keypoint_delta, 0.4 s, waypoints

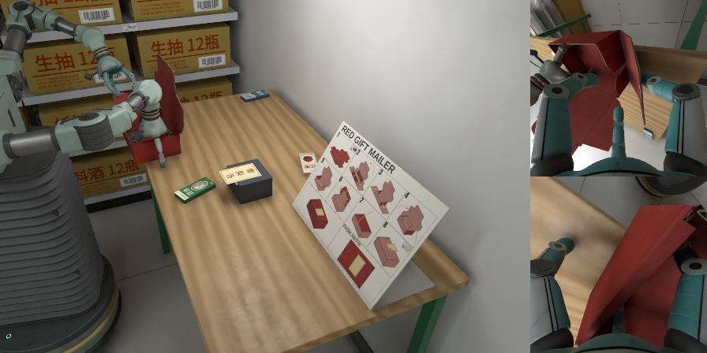R -387 813 1287, -1 100 2, -43 -2 90, 135, tips 0 -75 147, 66 37 146, -66 39 146. L -557 694 1546, 47 77 -44, -56 64 53, 67, tips 0 43 146, 35 -21 147, -35 -20 147. Base. Camera 828, 0 58 82, 100 0 0

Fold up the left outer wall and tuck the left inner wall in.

R498517501498496513515506476t500504501i470488504m514496504 L543463424487504514488521512t500497500i500500500m500500500 B500500500
